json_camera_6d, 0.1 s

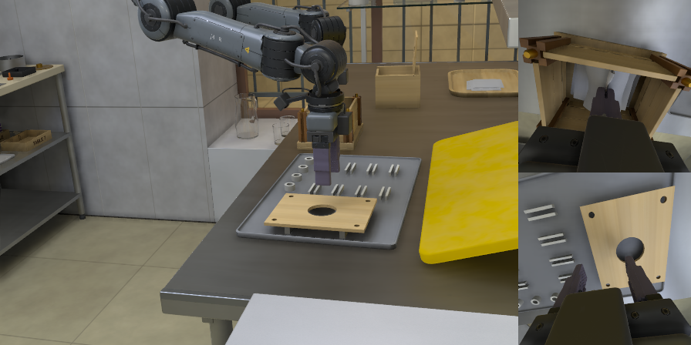R 129 -1 1255, 7 94 34, -32 34 -88, 62. L 183 -152 1709, 7 93 35, -27 36 -89, 2. Base. Camera 523, -7 -94 -34
{"right": {"position": [0.129, -0.001, 1.255], "rotation": [0.944, 0.048, -0.325, -0.322, 0.341, -0.883], "gripper": 0.062}, "left": {"position": [0.183, -0.152, 1.709], "rotation": [0.959, 0.034, -0.281, -0.274, 0.356, -0.893], "gripper": 0.002}, "base": [0.000, 0.000, 0.000]}

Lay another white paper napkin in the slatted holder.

{"right": {"position": [0.129, -0.001, 1.255], "rotation": [0.944, 0.048, -0.325, -0.322, 0.342, -0.883], "gripper": 0.062}, "left": {"position": [0.185, -0.126, 1.719], "rotation": [0.959, 0.030, -0.281, -0.273, 0.351, -0.895], "gripper": 0.000}, "base": [0.000, 0.000, 0.000]}
